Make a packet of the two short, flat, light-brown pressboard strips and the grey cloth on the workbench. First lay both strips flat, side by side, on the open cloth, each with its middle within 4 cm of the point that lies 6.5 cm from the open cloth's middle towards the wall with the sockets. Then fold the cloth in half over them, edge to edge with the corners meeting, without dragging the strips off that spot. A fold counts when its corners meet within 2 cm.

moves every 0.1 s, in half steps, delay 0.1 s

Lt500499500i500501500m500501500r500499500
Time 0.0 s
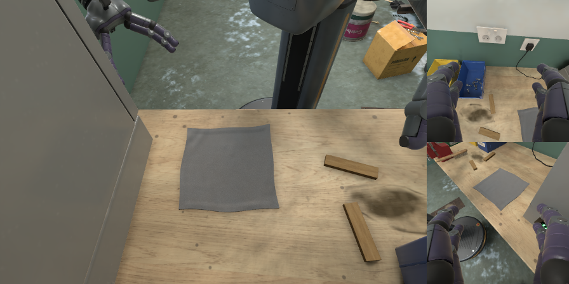C557 R445594379555565448428506431152t522413676i522587676m478587676r478413676e431602506 L561541276487561422401494512151t522588676i522412676m478412676r478588676e659550358

L501510504502500500500t500495500i500505500m500505500r500495500
L500524512506502499500i500505500m500505500r500495500
L501546520511506495500t500496500i500505500m500505500r500495500
L502568531515508494500t500499500i500501500m500501500r500499500
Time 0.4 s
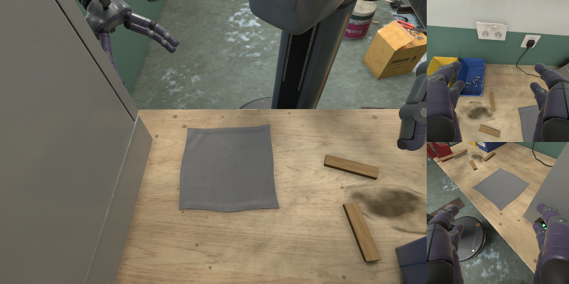C557 R445594379555565448428506431152t522413676i522587676m478587676r478413676e431602506 L561545278487563424401494513146t522583676i522418676m478418676r478582676e660550359

L503582537517508494500t500494502i500510503m500510503r500490503
L505590541521510493500t500498500i500501500m500501500r500499500e517508538
L505592543523510493500t500496501i500508501m500508501r500492501e516508536
L505592543521510493500t500491502i500516502m500516502r500484502e514506536
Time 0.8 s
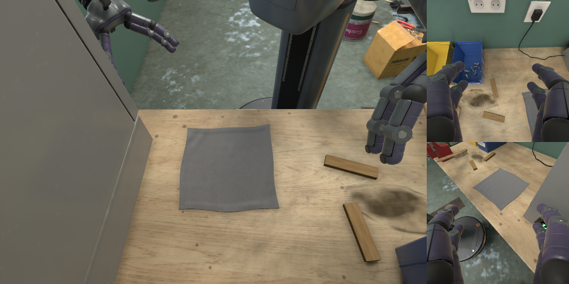C557 R445594379555565448428506431152t522413676i522587676m478587676r478413676e431602506 L562564286485573434402497519136t522579677i522423677m478423677r478577677e664551367

L506592545521510493500t500502499i500496499m500496499r500504499e510506533
L506592547523510493500
L506590547523510493500
L508590547523510493500
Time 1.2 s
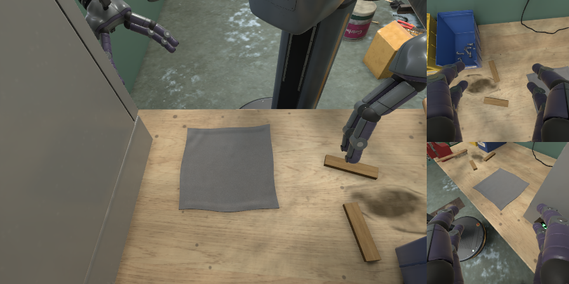C557 R445594379555565448428506431152t522413676i522587676m478587676r478413676e431602506 L563584297485584447403499526138t522579676i522422677m478422677r478578677e666552375

L508590545523510493500e505496523
L508590547523510493500e504500517
L510586548521510493500e500496514
L510582546521510493500e501492510
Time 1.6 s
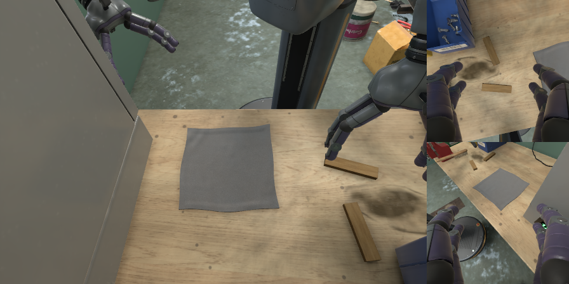C557 R445594379555565448428506431152t522413676i522587676m478587676r478413676e431602506 L565604307487592463406500533141t522580676i522420676m478420676r478580676e668551381

L507568537517508494500
L504548529513506496500
L504528517508502497500
L501510506
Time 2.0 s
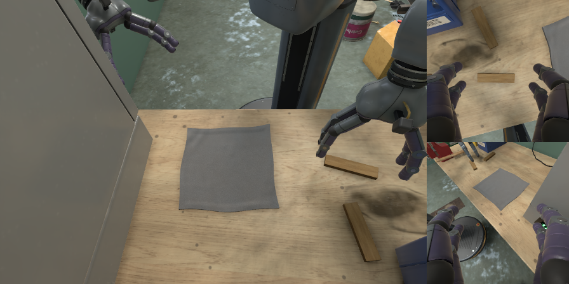C557 R445594379555565448428506431152t522413676i522587676m478587676r478413676e431602506 L567618315489596474407500538141t522580676i522420676m478420676r478580676e668549382

hold
hold
L500502500t500498500
L500516498t500496500i500502500m500502500r500498500
L502534496t500491501i500509502m500509502r500491502
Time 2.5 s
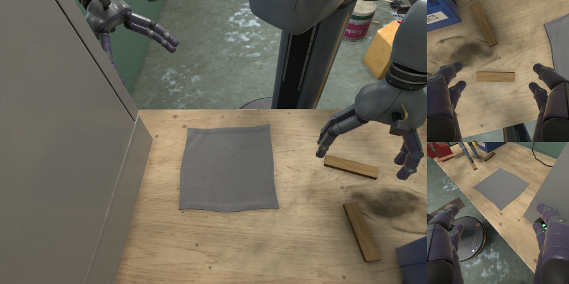C557 R445594379555565448428506431152t522413676i522587676m478587676r478413676e431602506 L567619316489596474407500538140t522579676i522420676m478420676r478580676e668548382

L505552495t500499500i500501500m500501500r500499500e499500494
L505562495t500495501i500509502m500509502r500491502
L502554496t500503500i500498499m500498499r500502499
L500538498t500498500i500504500m500504500r500496500
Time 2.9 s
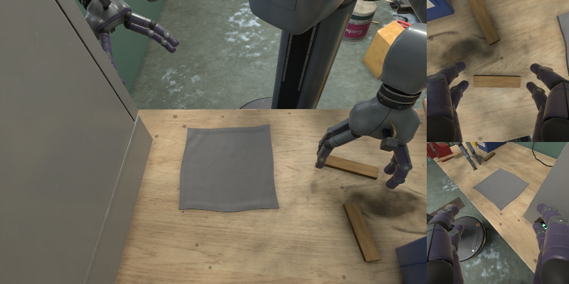C557 R445594379555565448428506431152t522413676i522587676m478587676r478413676e431602506 L568631314490596475407500538127t522573677i522427678m478427678r478573678e667548380

L500526500t500504499i500496498m500496498r500504498
L500520502
Li500496499m500496499r500505499
L502516500m500496500
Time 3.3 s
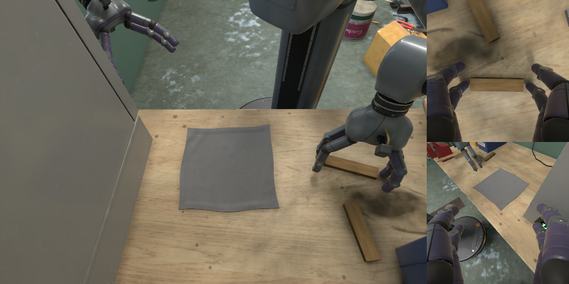C557 R445594379555565448428506431152t522413676i522587676m478587676r478413676e431602506 L567634314489596474407500538133t522577676i522424676m478426676r478573676e666547378

Lm500496500r500506499
hold
L502514500t500494500i500504500m500502500r500498500
L502508500t500486500i500512500m500511500r500488500
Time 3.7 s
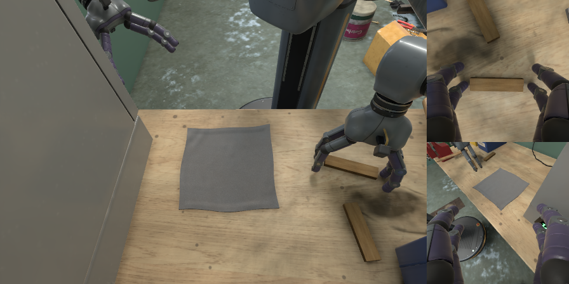C557 R445594379555565448428506431152t522413676i522587676m478587676r478413676e431602506 L567635314490596475407500538134t522577676i522423676m478425676r478577675e666547377

L504502500t500488500r500487501
Lt500500501i500502501m500506502r500493502
L500502500t500495501i500511501m500515502r500484502
Lt500485501i500524501m500527501r500473501
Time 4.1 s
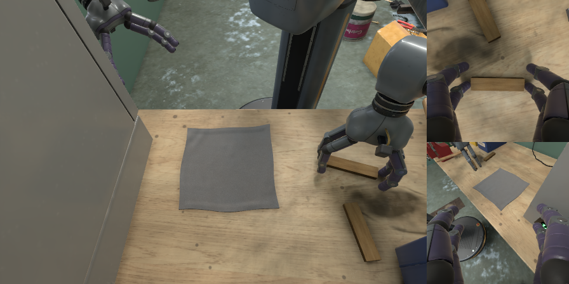C557 R445594379555565448428506431152t522413676i522587676m478587676r478413676e431602506 L568634314490596475407500538115t522567677i522433677m478431676r478569676e666547378

L500504498t500479500i500532499m500536499r500465499
hold
Lt500512499i500482499m500504500r500497500
Lr500496500
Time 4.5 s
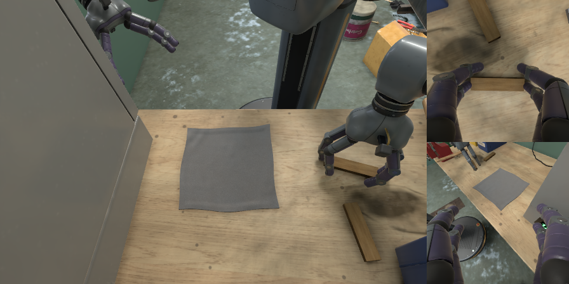C557 R445594379555565448428506431152t522413676i522587676m478587676r478413676e431602506 L568634314490596475407500538065t522547677i522463676m478433676r478567676e666547378

Li500478499m500505500r500495500
Lr500493500
Lm500507500r500492500
L500500500
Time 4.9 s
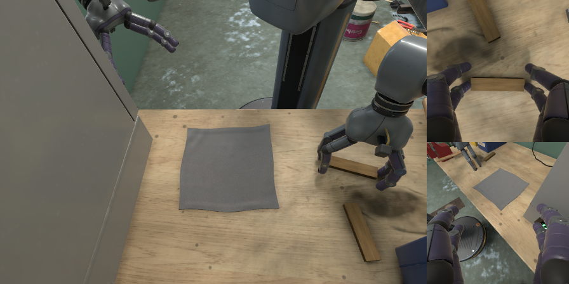C557 R445594379555565448428506431152t522413676i522587676m478587676r478413676e431602506 L568634314490596475407500538107t522563676i522437676m478433675r478568675e666547378

L500492500m500508501r500491501e503508506
L500478500m500509501r500490501
L501460504m500510501r500489501
L503448506m500511501
L503452506r500488502
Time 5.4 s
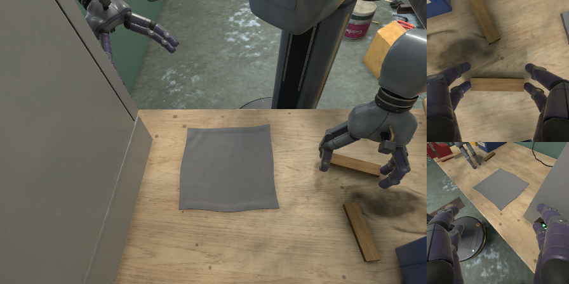C557 R445594378555565448428506431152t522413676i522587676m478587676r478413676e431602506 L568630315489596474407500538107t522563676i522437676m478432675r478567675e667547380

L501464506m500512501e502506512
L502480502m500513501r500487501e501506506
Lm500514501r500486501e500504500
L500500500m500515501
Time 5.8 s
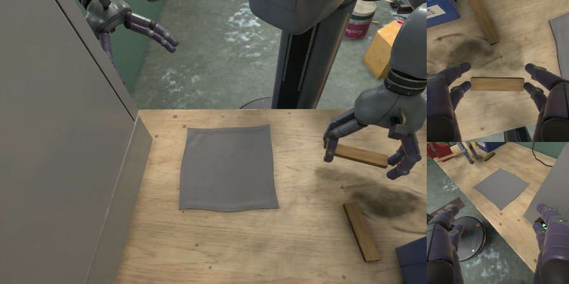C557 R445594379555565448428506431152t522413676i522587676m478587676r478413676e431602506 L568622316489596474407500538107t522563676i522437676m478432675r478567676e668548384

Lr500485501
L498500502m500516502
L484498500500498500500m500517502r500484501
L464494497500494500500m500518501r500483501
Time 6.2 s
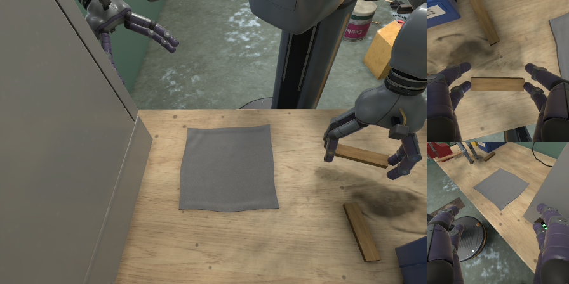C557 R445594379555565448428506431152t522413676i522587676m478587676r478413676e431602506 L568622316489596474407500538107t522563676i522437676m478433675r478567676e668548383

L436492494500492500500m500518501
L416490492500490500500m500519501r500482501
L408488493500488500500r500481501
L408488494500488500500m500520501
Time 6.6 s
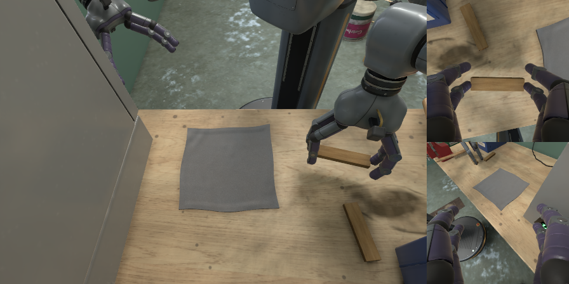C557 R445594379555565448428506431152t522413676i522587676m478587676r478413676e431602506 L556620315491596474405500532107t522563676i522437676m478433676r478567676e662549365

L406490494500488500500m500521501r500480501
L406496494500488500500m500521500r500480500
L404500492498488500500m500522500r500479500
L400504493498486500500r500478500
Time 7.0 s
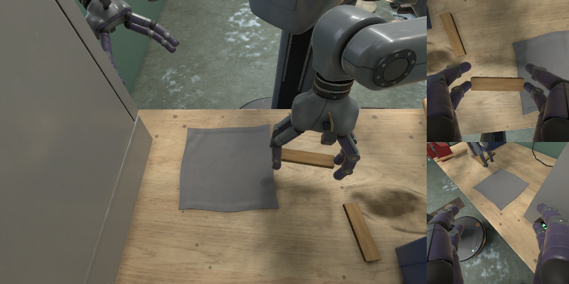C557 R445594379555565448428506431152t522413676i522587676m478587676r478413676e431602506 L536618313494596474403500523107t522563676i522437676m478433676r478567676e645555338

L398506493500486500500m500523500
L398510493500488502500r500477500
L398510493498488502500m500524500r500476500
L398512493498486500500
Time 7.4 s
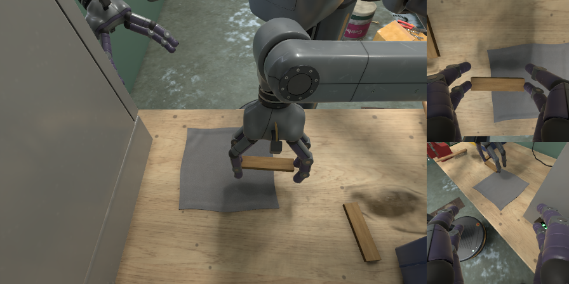C557 R445594379555565448428506431152t522413676i522587676m478587676r478413676e431602506 L514620312497596474401500512108t522563676i522437676m478434676r478567675e621565320

L406522494498488500500m500525500r500475500
L428540495498492502500r500474500e423520484
L454546496498494502500m500526500
L482538498r500473500
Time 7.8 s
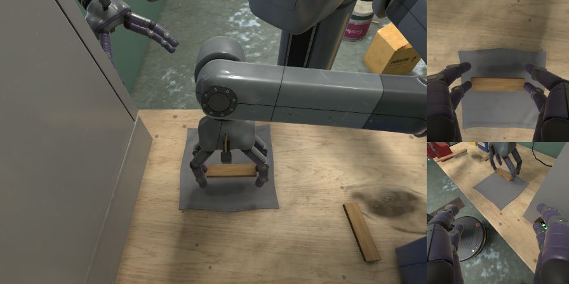C557 R445594379555565448428506431152t522413676i522587676m478587676r478413676e431602506 L494625310500596473400501503108t522564676i522437676m478434676r478567675e599572313

L498528500m500527500
L502520498m500528499r500472500
L500514500
Lr500471499
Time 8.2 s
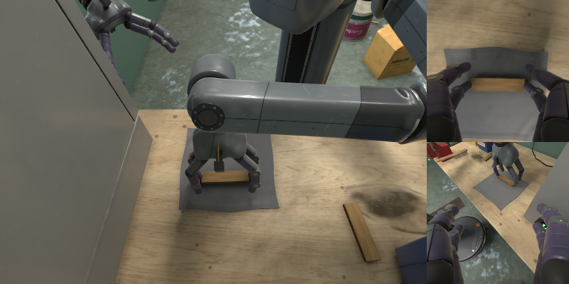C557 R445594379555565448428506431152t522413676i522587676m478587676r478413676e431602506 L491632310500596472400500502108t522564676i522437676m478434676r478567675e596574313

L500502500m500529499r500470499
L502500500
Lm500530499r500469499
hold
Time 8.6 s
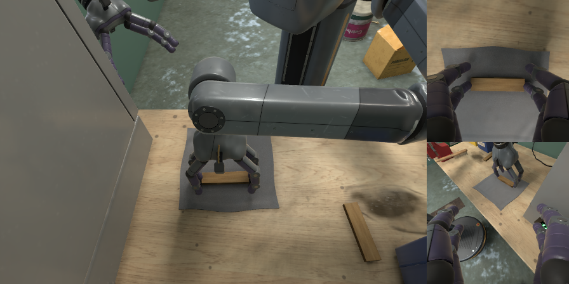C557 R445594379555565448428506431152t522413676i522587676m478587676r478413676e431602506 L491633310500596472400500502108t522564676i522437676m478434675r478567675e596575313

Lt500505500i500495500m500526500r500472500
Lt500513500i500487500m500517503r500481503
Lt500513500i500484500m500511505r500487505
Lt500509500m500509505r500490505
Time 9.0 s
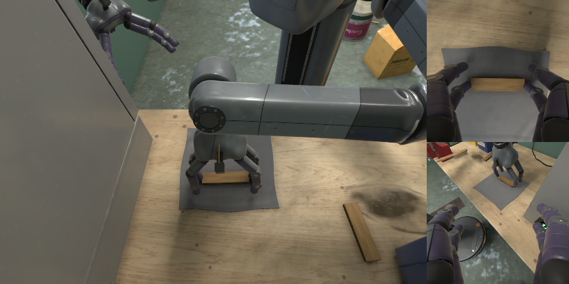C557 R445594379555565448428506431152t522413676i522587676m478587676r478413676e431602506 L491633310500596472400500502126t522573676i522428676m478433676r478567676e596575313

Lt500505500m500507504r500492504
Lm500504502r500494503
Lt500502500m500501501r500496502
Lt500500499m500499500r500499501
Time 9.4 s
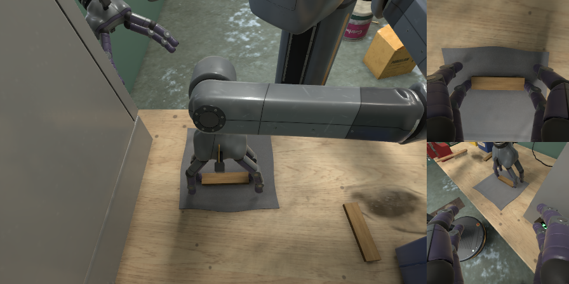C557 R445594379555565448428506431152t522413676i522587676m478587676r478413676e431602506 L491633310500596472400500502141t522580676i522420676m478433680r478568680e596575313

Lm500497499r500501499
Lm500495499r500503499
Lm500493498r500505498
Lm500492498r500506498
L500498500t500500501m500492497r500507497
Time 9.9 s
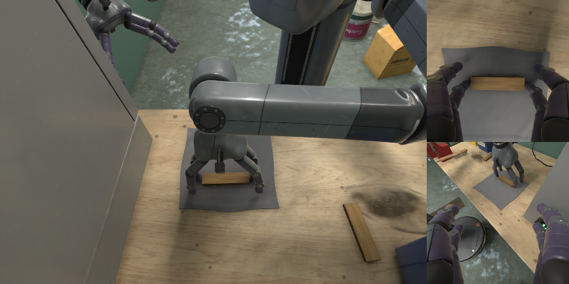C557 R445594379555565448428506431152t522413676i522587676m478587676r478413676e431602506 L491633310500596472400500502141t522580675i522420676m478427679r478572679e596575313

L500494500r500507498
L500488500r500505498
L500478502r500503499
L501464504
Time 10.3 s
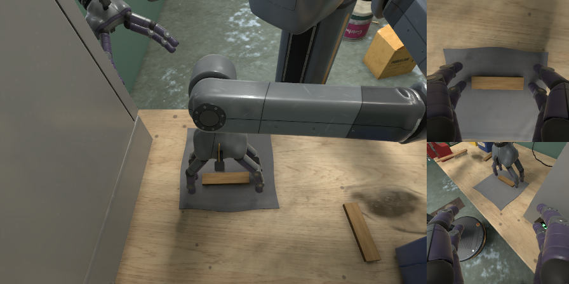C557 R445594379555565448428506431152t522413676i522587676m478587676r478413676e431602506 L491631310500596472400500502141t522580676i522420676m478420676r478579676e596574313

L510442503500508500500
L522428499502516500500
L538444489502524498500
L549472476502530498500
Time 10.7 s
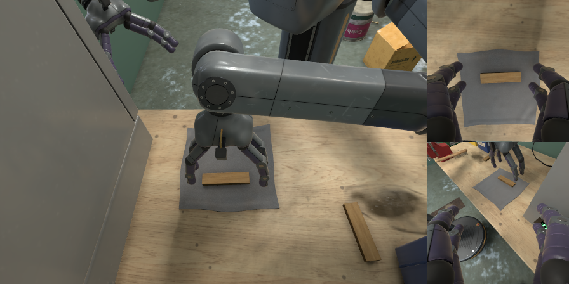C557 R445594379555565448428506431152t522413676i522587676m478587676r478413676e431602506 L494619310497596473401500510141t522580676i522420676m478420676r478580676e599571313

L554492471502534498500
L554500469502536498500
L554502471502536496500
L554500471502534496500
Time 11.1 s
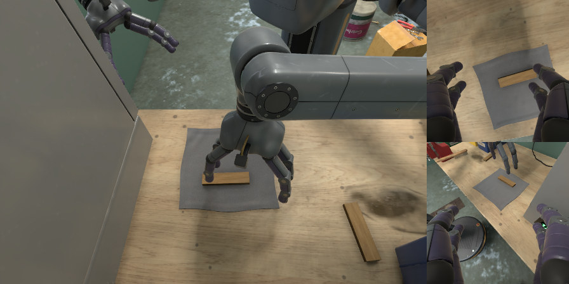C557 R445594378555565448428506431152t522413676i522587676m478587676r478413676e431602506 L506617304492597476407501536141t522580676i522420676m478420676r478580676e615567317

L554500472502534498500
L556500473502536498500
L558500473502536498500
L556500473502536498500
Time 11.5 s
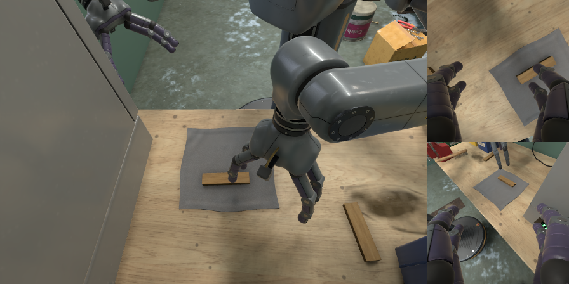C557 R445594379555565448428506431152t522413676i522587676m478587676r478413676e431602506 L518617298487597480420502560141t522580676i522420676m478420676r478580676e629562324

L556500473502534498500
L558500473502534498500
L558500473502536498500e540486537
L558500473502536498500
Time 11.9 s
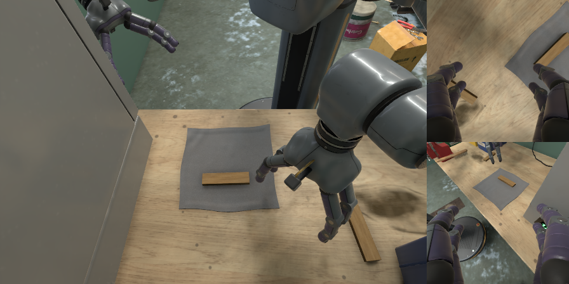C557 R445594379555565448428506431152t522413676i522587676m478587676r478413676e431602506 L530617292484598485439502579141t522580676i522420676m478420676r478580676e641556333

L558500473502536498500
L560502475502534496500
L560500475502534496500
L560500475502536498500
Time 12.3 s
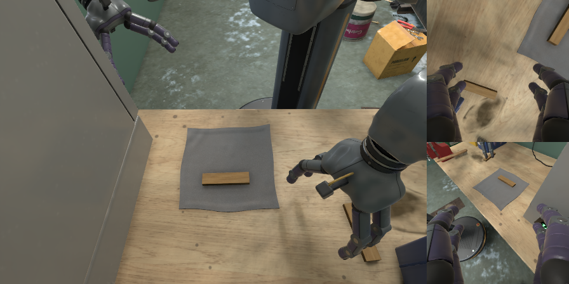C557 R445594379555565448428506431152t522413676i522587676m478587676r478413676e431602506 L543617287482598491462502593141t522580676i522420676m478420676r478580676e648554341

L559500477502534498500
L555500477502532498500
L543500481502526498500
L530500488502516498500
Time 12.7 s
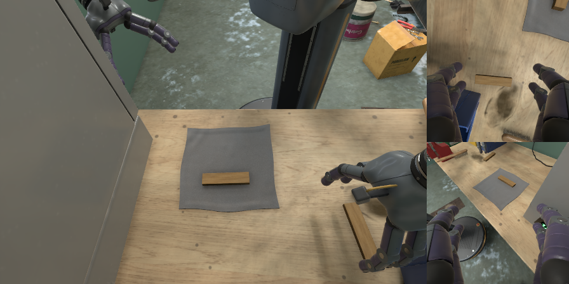C557 R445594379555565448428506431152t522413676i522587676m478587676r478413676e431602506 L555617282482598497487500599141t522580676i522420676m478420676r478580676e652551346

L515500494500508498500
hold
hold
L502516500t500497500i500503500m500503500r500498500e498508498
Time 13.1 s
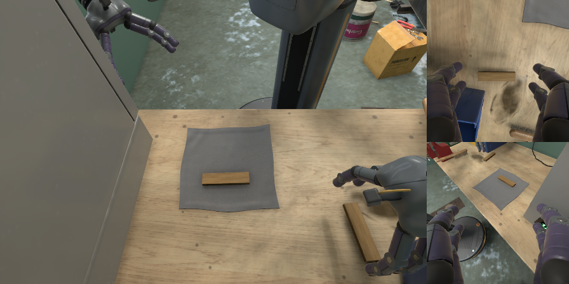C557 R445594379555565448428506431152t522413676i522587676m478587676r478413676e431602506 L558617280482598499493500600141t522580676i522420676m478420676r478580676e653551347

L504536499500502500500t500495500i500506501m500506501r500494501
L507554495t500498500i500502500m500502500r500498500
L509564495500502500500t500496501i500507502m500507502r500493502
L504556499t500501499i500499499m500499499r500501499
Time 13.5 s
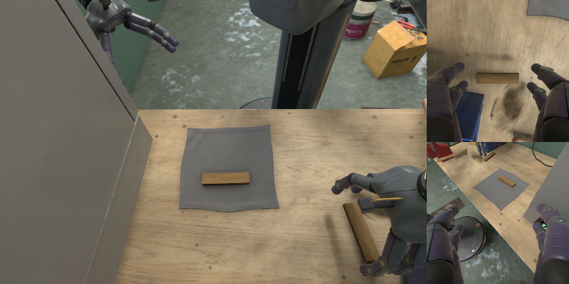C557 R445594379555565448428506431152t522413676i522587676m478587676r478413676e431602506 L559626280483598499494500600133t522576676i522424676m478424676r478576676e653552347

L502538500t500498501i500505501m500505501r500495501
L502526500t500502499i500497499m500496499r500504499
L502520500r500503499
L500512500t500502499
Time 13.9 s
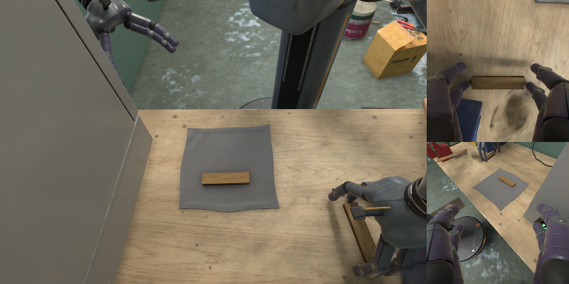C557 R445594379555565448428506431152t522413676i522587676m478587676r478413676e431602506 L560635280483598499494500600131t522576676i522426677m478425677r478575677e652552346

hold
Lr500501500
hold
Lt500494500i500503500m500503500r500496500
Lt500487500i500511500m500511500r500488500
L500502500i500511500r500487500
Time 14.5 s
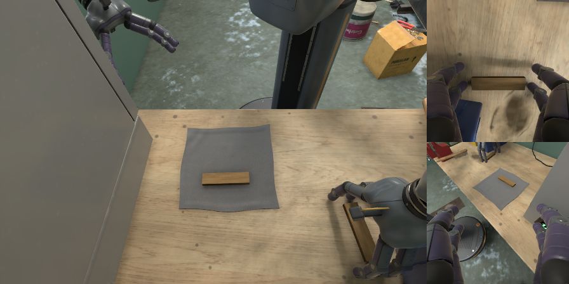C557 R445594379555565448428506431152t522413676i522587676m478587676r478413676e431602506 L559635280483599499494500600132t522575676i522424676m478424676r478576676e652552346

Lt500499501i500501500m500501501r500498501
L500502500t500499501i500507501m500509502r500491502
Lt500490501i500519501m500521502r500479502
Lt500480500i500532499m500534499r500466499
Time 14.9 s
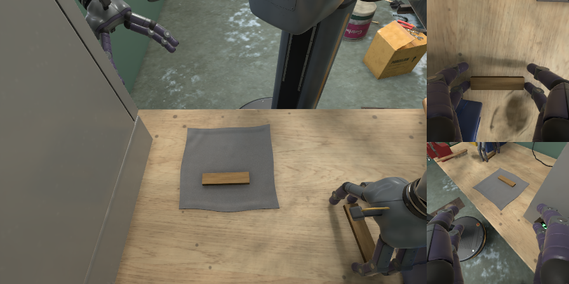C557 R445594379555565448428506431152t522413676i522587676m478587676r478413676e431602506 L560635280483599499494500600115t522567677i522433677m478430677r478568676e652552346

Lt500482500i500527499m500534499r500466499
Lt500492500i500513500m500531500r500469500
Lt500515499i500476499m500504499r500497499
Lm500505499
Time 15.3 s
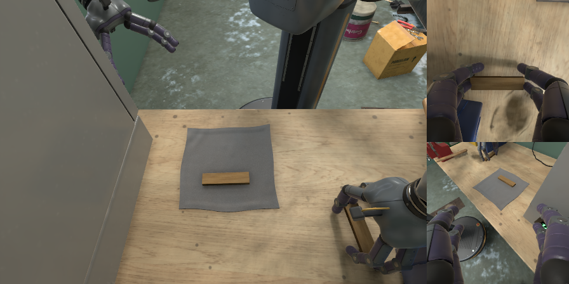C557 R445594379555565448428506431152t522413676i522587676m478587676r478413676e431602506 L560635280483599499494500600064t522547677i522464676m478433677r478566676e652552346

Lt500512499i500478499m500506499r500496499
Lm500507500r500494500
L500500500m500508501r500493501
L500490500m500509501r500492501
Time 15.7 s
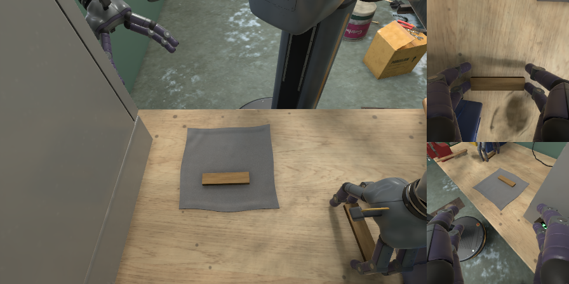C557 R445594379555565448428506431152t522413676i522587676m478587676r478413676e431602506 L559635279483598499494500600107t522563676i522437676m478432675r478568675e652552346

L500478500r500491501
L502460500m500510501r500490501
L504448502r500489502
L504450500m500511501r500488502
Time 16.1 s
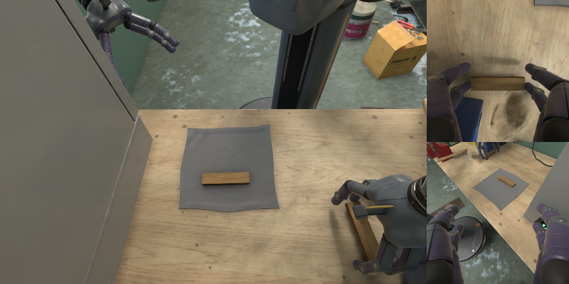C557 R445594378555565448428506431152t522413676i522587676m478587676r478413676e431602506 L560631279483598499494500600108t522564676i522436676m478433675r478568675e652551347

L504462500m500512501e502506502
L502480500r500487501
Lm500513502r500486501
Lm500514502
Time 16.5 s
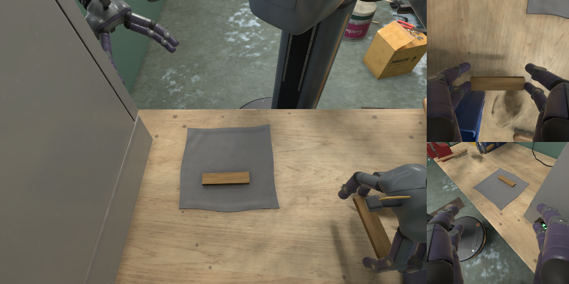C557 R445594379555565448428506431152t522413676i522587676m478587676r478413676e431602506 L560623280482598499494500600108t522564676i522436676m478433675r478567676e653552348

Lm500515502r500485501
Lr500484501
Lm500516501
L492498503500496500500m500517501r500483501
L479496507500488500500r500482501
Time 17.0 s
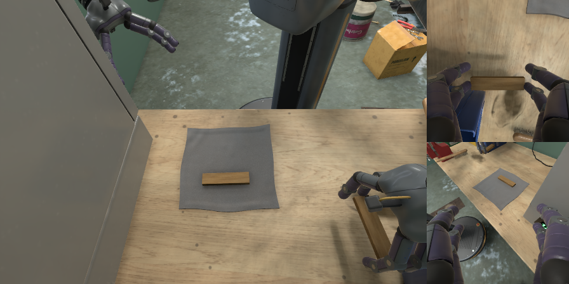C557 R445594379555565448428506431152t522413676i522587676m478587676r478413676e431602506 L560623280483598499494500600108t522564676i522436676m478433676r478567676e653551348

L464494512500478500500m500518501
L452492514500472500500m500519500r500481500
L445490517500468500500r500480500
L443490519500466500500m500520500
